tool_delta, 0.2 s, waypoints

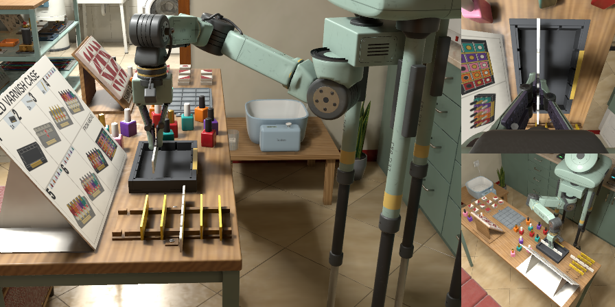R -166 481 1180, 0 100 0, 100 0 5, 3. Base. Camera 562, 0 40 92, 100 -1 0

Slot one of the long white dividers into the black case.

R499498502492501501497 B500500500
